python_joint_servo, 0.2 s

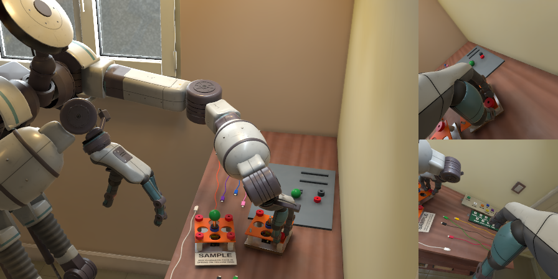R joints 83 65 -30 126 -113 98 -135, 618 -330 319, 0 0 -100, 100 0 0, 119, tips 21 -14 152, 30 130 154, 6 130 155. L joints 111 8 -97 58 65 -109 135, 875 48 71, 0 1 -100, -5 -100 -1, 24, tips 21 -36 153, 34 -80 154, 9 -80 155. Torso joints 466. Base. Camera 1216 -1279 1059, -35 82 -45, 92 40 1
right.servo_j([1.442, 1.140, -0.519, 2.197, -1.965, 1.711, -2.356])
right.gripper.move(0.119)
right.move_thumb(0.021, -0.014, 0.152)
right.move_index(0.030, 0.130, 0.154)
right.move_middle(0.006, 0.130, 0.155)
left.servo_j([1.939, 0.141, -1.699, 1.020, 1.137, -1.909, 2.352])
left.gripper.move(0.024)
left.move_thumb(0.021, -0.036, 0.153)
left.move_index(0.034, -0.080, 0.154)
left.move_middle(0.009, -0.080, 0.155)
torso.move(0.466)
base.move(0.000, 0.000, 0.000)

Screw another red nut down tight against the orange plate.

right.servo_j([1.444, 1.139, -0.520, 2.197, -1.966, 1.713, -2.355])
left.servo_j([1.941, 0.146, -1.700, 1.030, 1.135, -1.907, 2.348])
left.move_thumb(0.021, -0.037, 0.153)
left.move_middle(0.009, -0.079, 0.155)
